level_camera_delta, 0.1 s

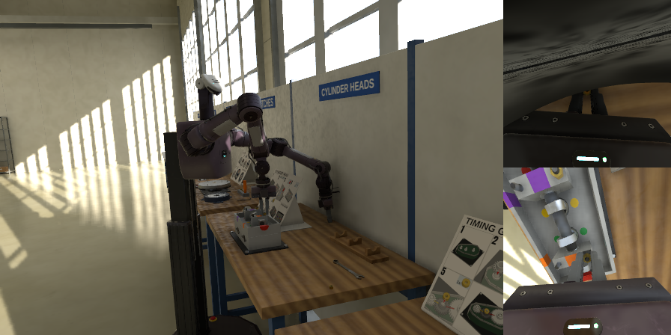R 33 427 1611, 0 100 0, 100 0 6, 12. L 384 563 1881, 12 99 -1, -5 0 -100, 12. Base. Camera 579, -1 13 99, 100 6 0

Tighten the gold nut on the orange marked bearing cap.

R500501501500552499488 L500500500500500500488 B500500500
